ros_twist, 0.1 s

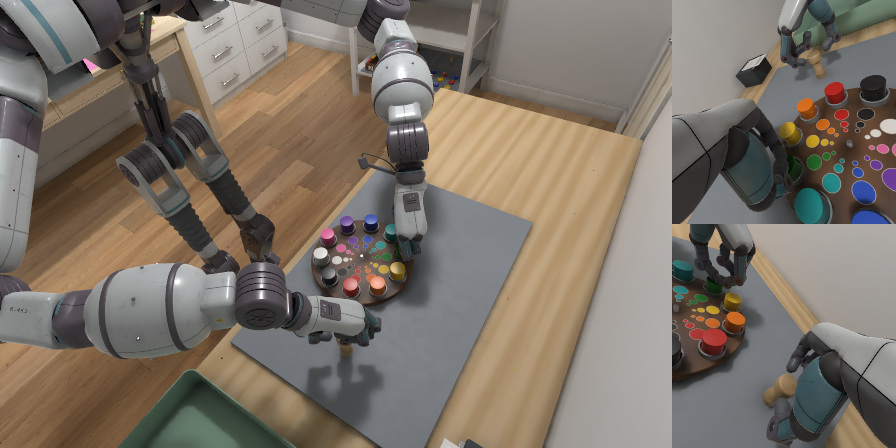R 687 -217 66, 1 1 -100, 82 58 1, 28, tips 25 25 133, 25 92 135, 9 54 92. L 681 51 55, 1 -1 -100, -65 76 -2, 0, tips 24 -48 131, 28 -63 133, 9 -55 79. Base. Camera 930 -486 846, -42 50 -76, 82 56 -8

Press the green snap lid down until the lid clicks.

right_twist: {linear: {x: 0.000, y: 0.000, z: 0.000}, angular: {x: 0.00, y: 0.00, z: 0.00}}
right_gripper: {position: 0.028}
right_thumb: {thumb_x: 0.000, thumb_y: 0.000, thumb_z: 0.000}
right_index: {index_x: 0.000, index_y: 0.000, index_z: 0.000}
right_middle: {middle_x: 0.000, middle_y: 0.000, middle_z: 0.000}
left_twist: {linear: {x: 0.011, y: -0.030, z: 0.143}, angular: {x: 0.00, y: 0.00, z: 0.00}}
left_gripper: {position: 0.000}
left_thumb: {thumb_x: 0.000, thumb_y: 0.000, thumb_z: 0.000}
left_index: {index_x: 0.000, index_y: 0.000, index_z: 0.000}
left_middle: {middle_x: 0.000, middle_y: 0.000, middle_z: 0.000}
cmd_vel: {linear: {x: 0.000, y: 0.000}, angular: {z: 0.00}}
